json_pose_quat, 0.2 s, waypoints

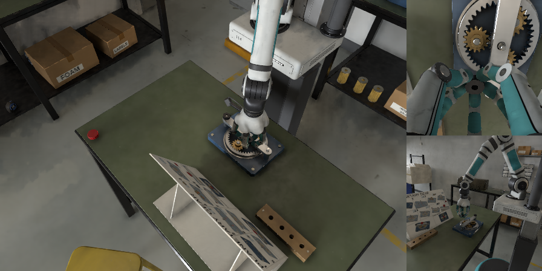R 396 231 976, 0 -1 -100, -65 76 0, 21, tips 0 -17 145, 17 -5 145, 10 16 146, -11 16 146, -17 -5 146. Base. Camera 901 598 1839, -38 -45 -81, -74 67 -3
{"arm": {"position": [0.396, 0.231, 0.976], "rotation": [0.002, 0.344, -0.939, 0.002], "gripper": 0.021, "thumb": [0.000, -0.017, 0.145], "index": [0.017, -0.005, 0.145], "middle": [0.010, 0.016, 0.146], "ring": [-0.011, 0.016, 0.146], "little": [-0.017, -0.005, 0.146]}, "base": [0.000, 0.000, 0.000]}

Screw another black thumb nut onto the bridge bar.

{"arm": {"position": [0.368, 0.269, 0.972], "rotation": [-0.002, 0.404, -0.915, -0.002], "thumb": [0.000, 0.010, 0.126], "index": [-0.019, 0.009, 0.113], "middle": [-0.013, -0.018, 0.111], "ring": [0.012, -0.019, 0.111], "little": [0.020, 0.010, 0.112]}}
